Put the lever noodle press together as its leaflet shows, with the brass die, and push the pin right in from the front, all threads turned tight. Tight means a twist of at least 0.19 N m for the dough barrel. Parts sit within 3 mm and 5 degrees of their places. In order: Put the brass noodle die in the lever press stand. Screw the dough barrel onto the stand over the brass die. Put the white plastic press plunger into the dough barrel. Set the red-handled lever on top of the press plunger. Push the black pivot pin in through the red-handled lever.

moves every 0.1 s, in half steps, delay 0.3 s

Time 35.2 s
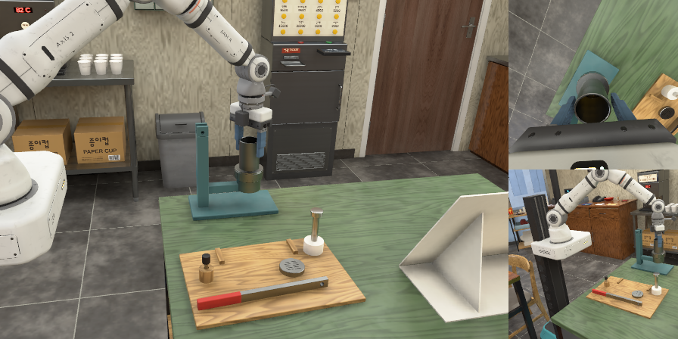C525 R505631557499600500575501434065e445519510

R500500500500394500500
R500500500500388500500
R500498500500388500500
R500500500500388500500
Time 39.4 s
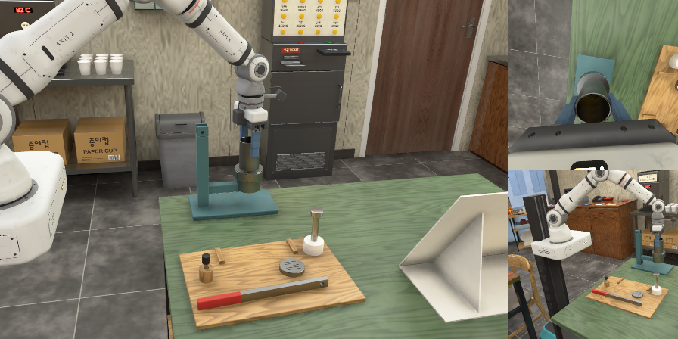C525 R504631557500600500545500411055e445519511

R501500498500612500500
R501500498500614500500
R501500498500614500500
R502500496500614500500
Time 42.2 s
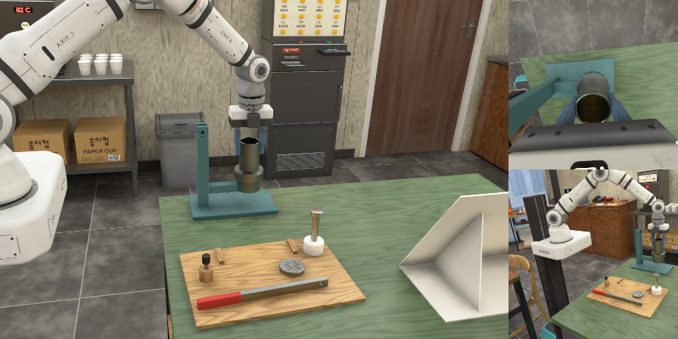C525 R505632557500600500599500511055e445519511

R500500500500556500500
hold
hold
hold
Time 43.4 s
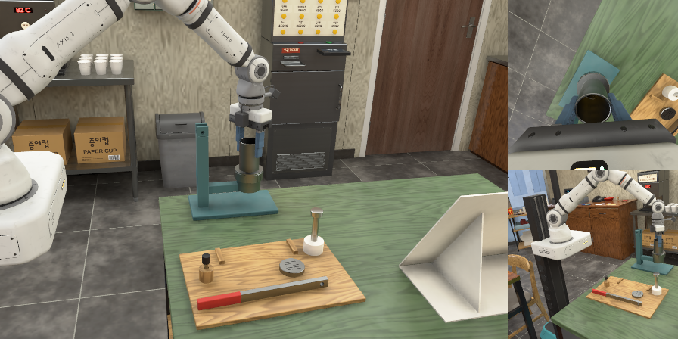C525 R504632557500600500575501434055e445519511

R497498501
R497498501500484500500
R500498500500446500500
R500500500500410500500
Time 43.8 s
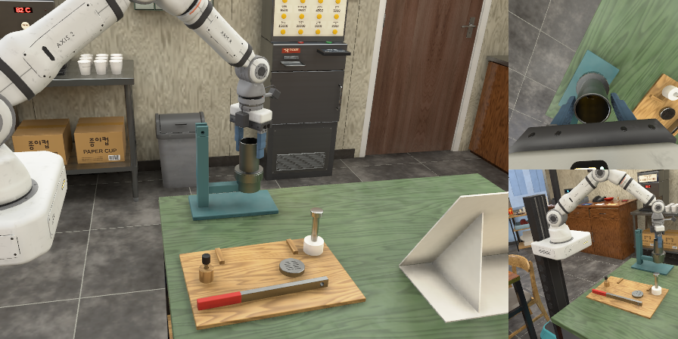C525 R505632556500600500575501434065e445519511

R500500500500394500500
R500500500500392500500
R500500500500392500500
R500500500500392500500
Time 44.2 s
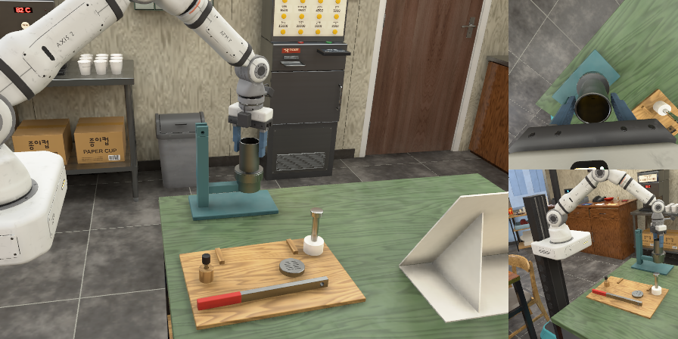C525 R505632557500600500592501462065e445519511

R500500500500392500500
R498498499500390500500
R498498499500390500500
R500498500500392500500
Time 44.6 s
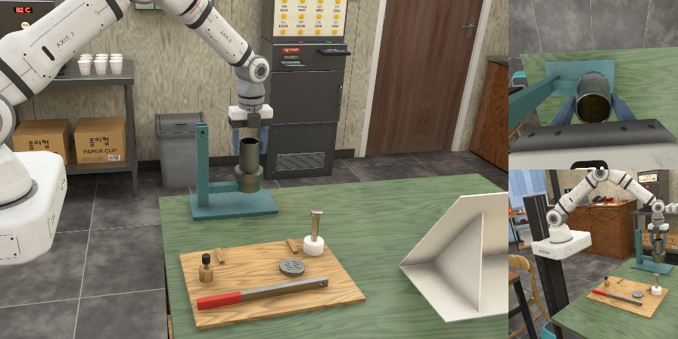C525 R505632557500600500593500535065e445519511

R500500500500392500500
R500500500500392500500
R500500500500392500500
R500500500498408499500
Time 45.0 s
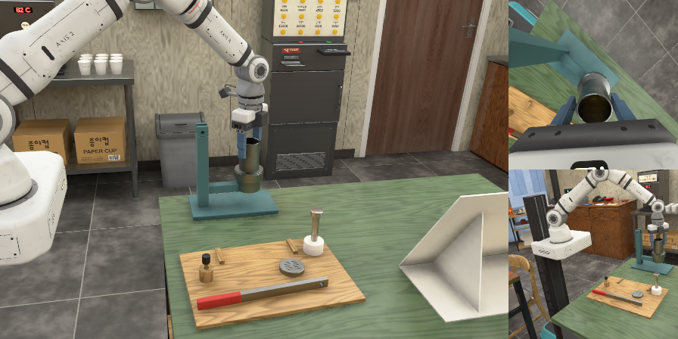C525 R504632557500600500543500590065e445519511

R500500500498446499500
hold
hold
R498500499500500500460
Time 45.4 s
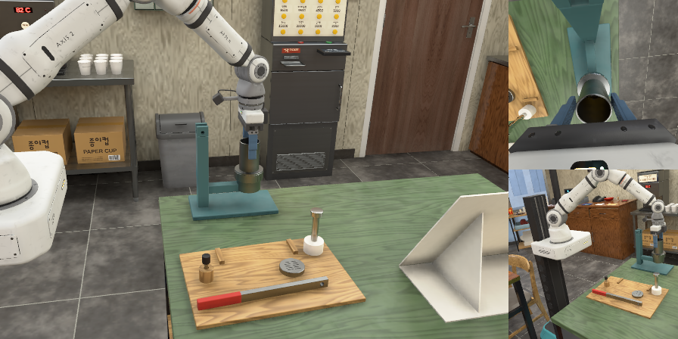C525 R505632557500600500473500596065e445519511

R500500500500500500460
R500498500500500500460
R500498500500500500460
R501498498500500500490
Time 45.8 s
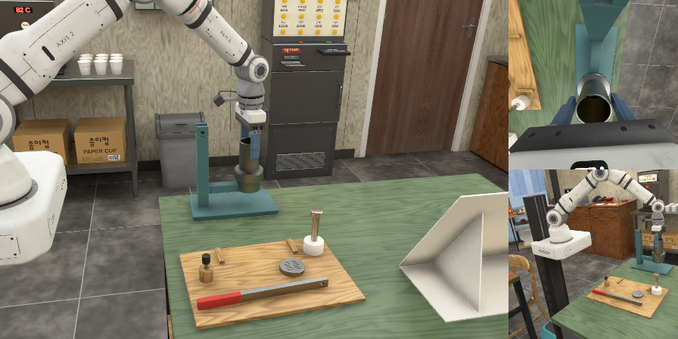C525 R504632557500600500464500593065e445519511

R501498498500500500490
R501498498500504500490
R501500498500532500500
R501500498500566500500
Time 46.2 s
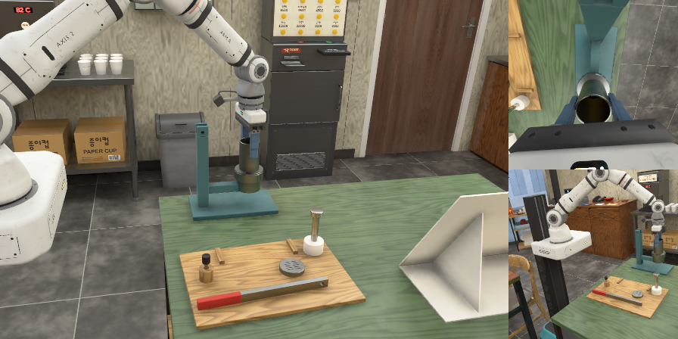C525 R504632557500600500464500593055e445519511

R501500498500590500500
R501500498500596500500
R499500497500598500500
R499500497500598500500
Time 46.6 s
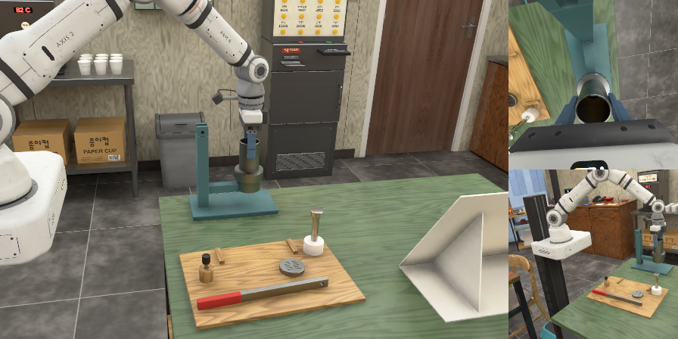C525 R504632557500600500493500600055e445519511

R499500497500598500500
R499500497500598500500
R499500497500598500500
R499500497500598500500
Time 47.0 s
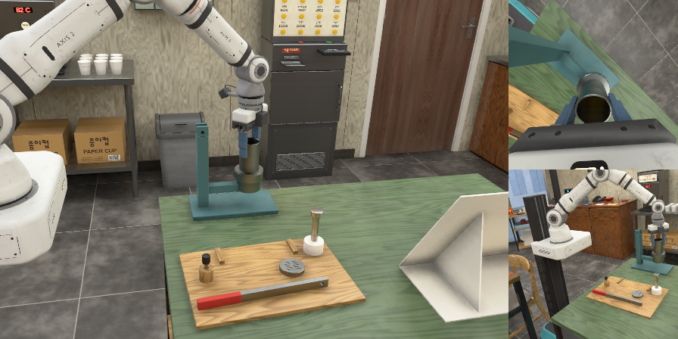C525 R504632557500600500557500582055e445519511

R499500497500598500500
R500500496500596500500
R499500497500580500500
R499500497500556500500
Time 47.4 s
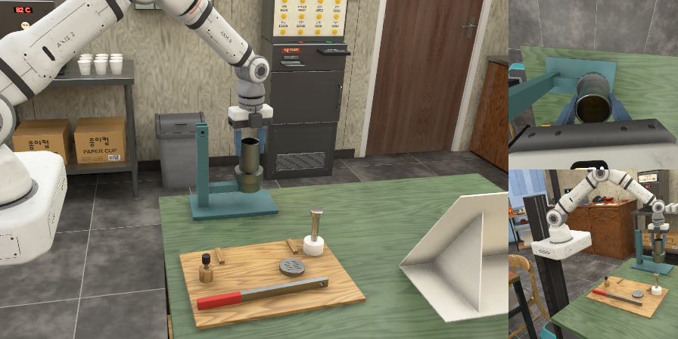C525 R505632557500600500596500529055e445519511

R499500497500530500500
R499498497500514500500
hold
hold
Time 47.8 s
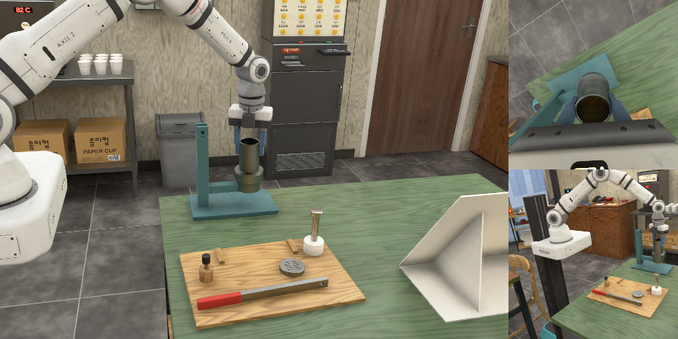C525 R505632557499600500598501482055e445520511

R499498497500502500515
hold
hold
hold
R498500499
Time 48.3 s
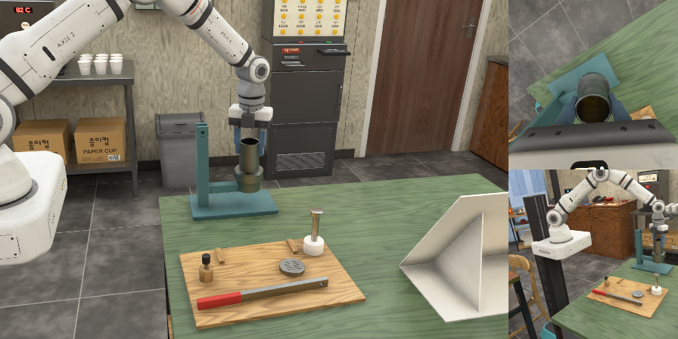C525 R505632557499600500598501479055e445520511

hold
hold
hold
R500476500
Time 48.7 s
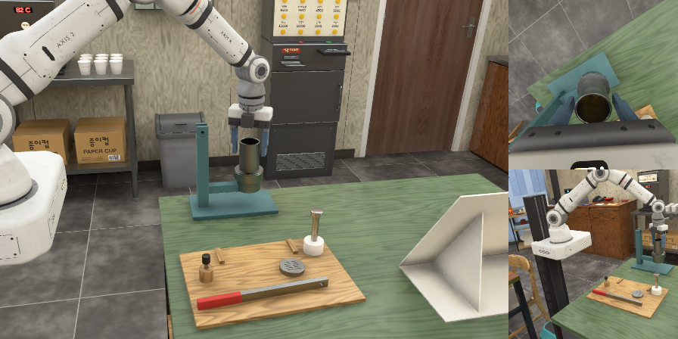C525 R504632557499600500598501478070e445519511

R501450498501502498500
R503422488504502497500
R506420472509504495497
R513450449519508491500
R519490427527510489500
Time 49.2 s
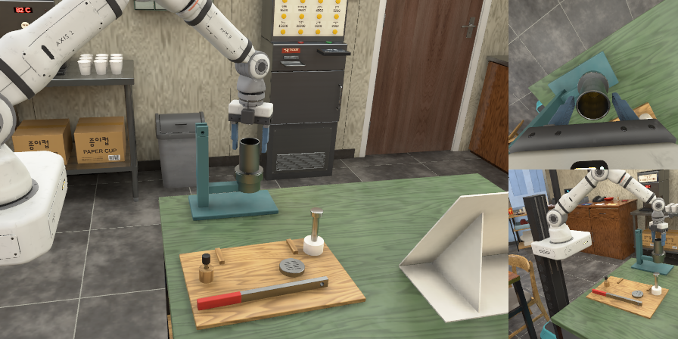C525 R505628557500600500598500478070e444517510

R522514415530512488500
R523520414531512486496
R521522417531514486500
R521522417533514487500
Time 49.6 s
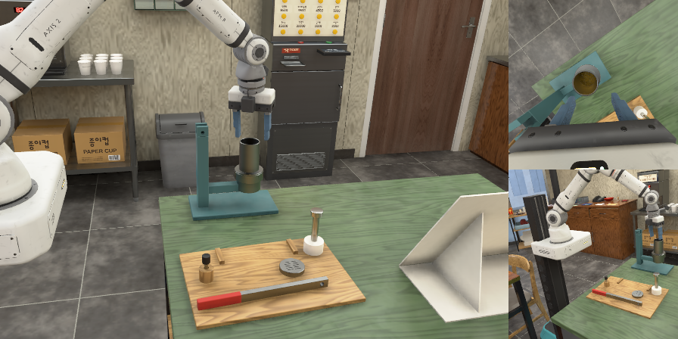C525 R507618548505599512596498473067e440506499

R520522419530512488500
R520522419530512488495
R520520419531512486500
R521520417531512486500
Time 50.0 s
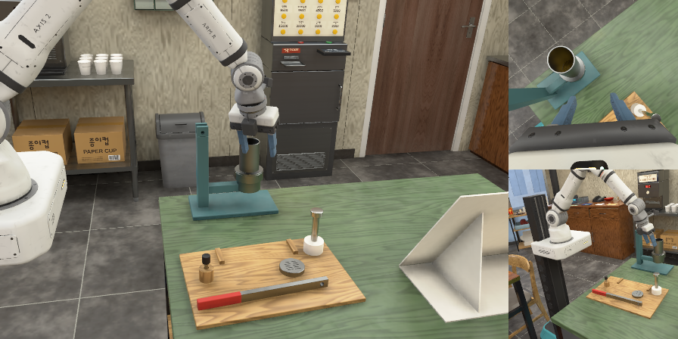C525 R511622531517593532593496464063e441502486

R524518416532512484500
R524518416532514484496
R525518414531514486500
R522520415531512486500
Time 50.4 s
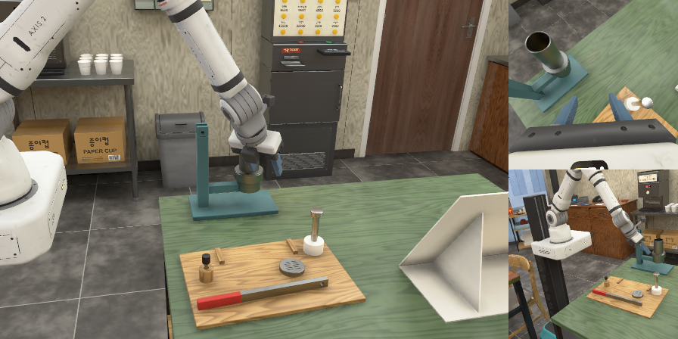C525 R516626514528582549589496455058e446503474

R520516425526510486500
R516514437522510491500
R511506463514506493500
hold
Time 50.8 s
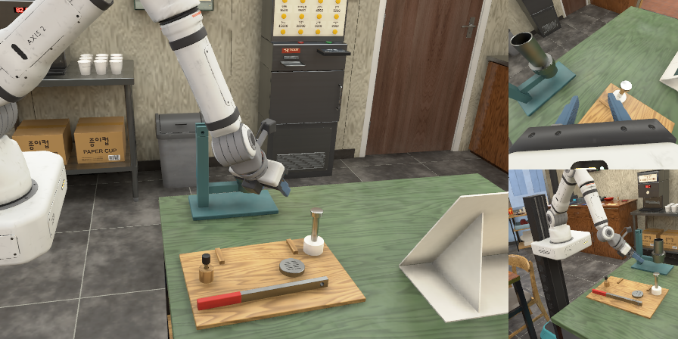C525 R520630497541567562584499446054e454509460

hold
hold
hold
R498500499
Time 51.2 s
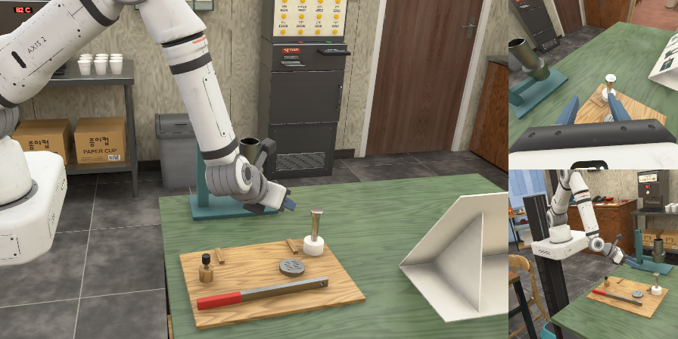C525 R523632488547557567582500442054e457514452

hold
B506500500
B516500500
B527500500
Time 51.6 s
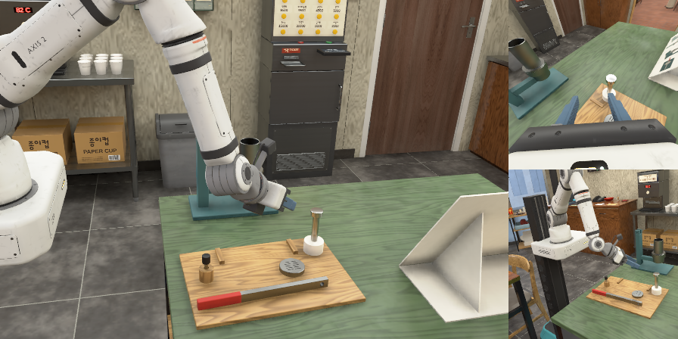C525 R523632488547557567582500442054e457514453

B533500500
B535500500
B532500501
B524500501
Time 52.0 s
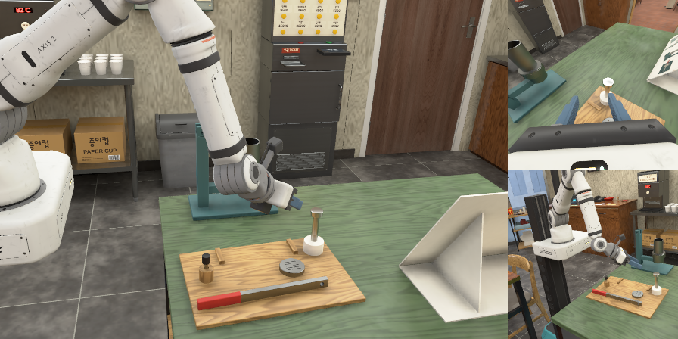C525 R528632489547557567582500442054e463513454

hold
hold
hold
hold
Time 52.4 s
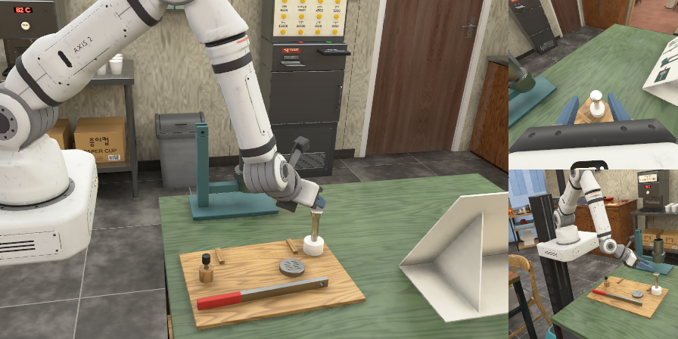C525 R541632492547557567582500442054e475514457

hold
hold
hold
R510514511500500500489 B500500500
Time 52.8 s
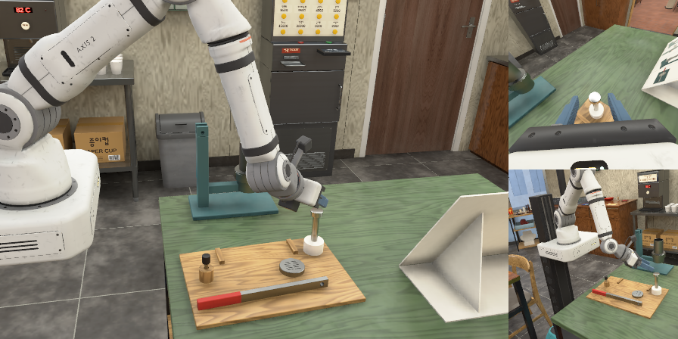C525 R541632492547557567582500442054e476513457

R518530524
R522544533
R521544530
R517542521
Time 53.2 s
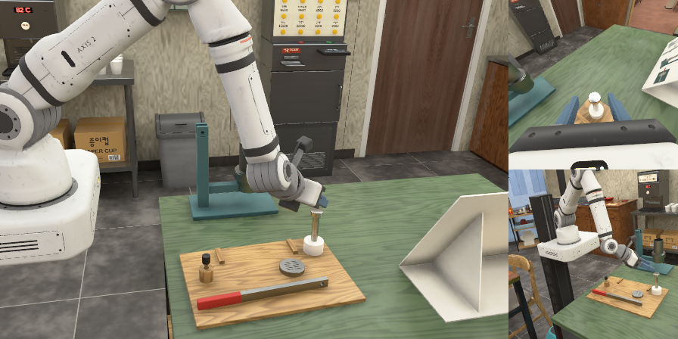C525 R542632493547557567582500442053e477514457

R510534511
R503522504
hold
hold
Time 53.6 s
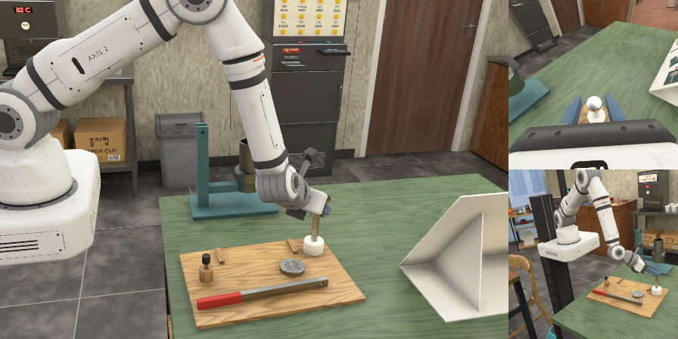C525 R546641499547557567582500442043e482522461

R500498500498500499460
R500500500498500499460
R500500500500500500460
R500500500500500500460
